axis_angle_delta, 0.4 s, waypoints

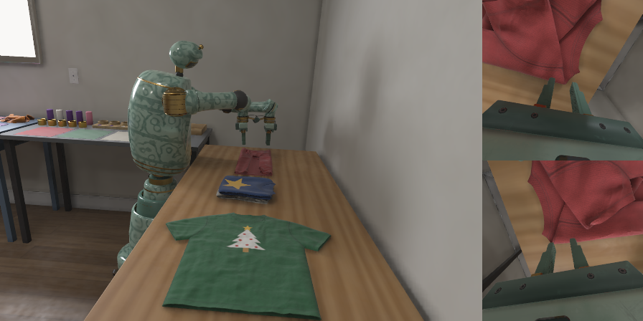R 469 151 60, 8 -2 -100, -16 -99 1, 29. L 610 132 63, 1 -1 -100, 15 99 -1, 31. Base. Camera 134 -1576 501, 18 94 -30, 98 -17 5

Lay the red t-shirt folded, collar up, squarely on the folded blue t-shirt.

right position: 0.1 1.3 -0.4; rotation: 0.18 0.00 -0.98 5.0
left position: 0.3 -0.4 -0.4; rotation: 0.01 0.03 -1.00 4.8
base: 0.0 0.0 0.0
